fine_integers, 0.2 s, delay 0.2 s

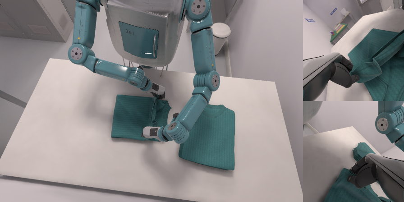R 314 159 93, 0 0 -100, -13 99 0, 0, tips 17 40 123, 22 55 125, 5 54 124. L 537 191 95, 0 1 -100, -19 98 0, 1, tips 16 -41 122, 21 -57 125, 4 -57 125. Base. Camera 672 225 860, -38 -11 -92, -29 96 1
31362,15910,9279,-2008,31304,25,0,1680,3985,12327,2235,5508,12497,514,5425,12423,53743,19056,9483,-3060,31230,76,91,1575,-4095,12232,2071,-5698,12510,430,-5674,12461,0,0,0

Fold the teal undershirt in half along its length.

31996,12371,12328,-1872,31395,23,0,1850,6579,11116,1924,3754,11650,510,4598,11998,54363,15549,12246,-3106,31231,56,0,1840,-6329,11193,1976,-3838,11683,470,-4789,12046,-7,21,0
